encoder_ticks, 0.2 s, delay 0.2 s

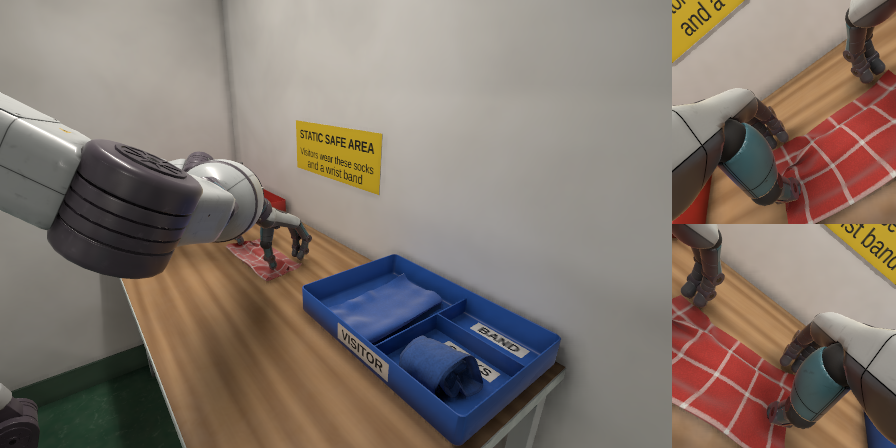R joints 61 37 -83 93 23 -56 66, 717 -83 33, 7 1 -100, 99 13 7, 59, tips 21 18 153, 29 98 155, 5 98 154. L joints 30 22 -35 96 10 -68 34, 709 106 35, 7 0 -100, -100 6 -7, 58, tips 21 -18 153, 30 -97 155, 6 -97 155. Torso joints 570. Base. Camera 294 -886 477, 56 75 -36, 80 -59 1
2746,2465,1109,3111,2315,1415,2799,59,21,18,153,29,98,155,5,98,154,2392,2296,1654,3135,2157,1272,2430,58,21,-18,153,30,-97,155,6,-97,155,570,0,0,2048

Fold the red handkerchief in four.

2759,2454,1108,3087,2361,1412,2770,59,22,18,153,29,98,154,5,98,154,2410,2289,1655,3113,2180,1256,2419,58,21,-18,153,30,-97,154,6,-97,155,570,0,0,2048
